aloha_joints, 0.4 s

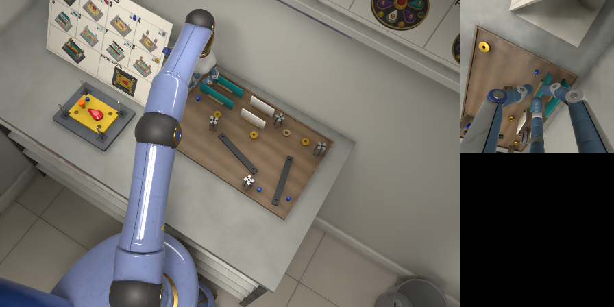R joints -27 62 -18 41 16 78 22, 656 233 975, 1 1 -100, 99 -10 1, 17, tips 0 -17 146, 14 8 147, -14 8 146. Torso joints 563. Base. Camera 46 -154 2079, 38 15 -91, 52 -85 7
[-0.477, 1.074, -0.306, 0.716, 0.277, 1.364, 0.377, 0.12, 0.000, -0.017, 0.146, 0.014, 0.008, 0.147, -0.014, 0.008, 0.146, 0.563, 0.000, 0.000, 0.000]

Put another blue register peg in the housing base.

[-0.501, 1.139, -0.349, 0.769, 0.332, 1.265, 0.353, 0.12, 0.000, -0.017, 0.146, 0.014, 0.008, 0.147, -0.013, 0.007, 0.146, 0.564, 0.000, 0.000, 0.000]
